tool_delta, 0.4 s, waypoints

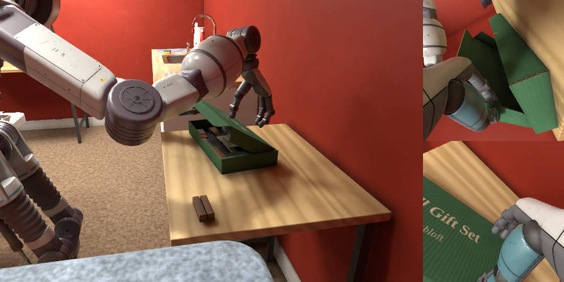R 118 337 1019, -32 93 -16, 88 36 32, 86, tips 21 4 153, 30 111 154, 6 111 154. L -45 392 1310, 97 9 23, -24 13 96, 0, tips 20 -50 152, 28 -66 154, 5 -69 154. Base. Camera 502, 0 38 92, 100 1 0

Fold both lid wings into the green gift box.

R562552508529516521499t500500500i500500500m500500500 L503500501500501500500t506478491i501514494m500504498 B500500500
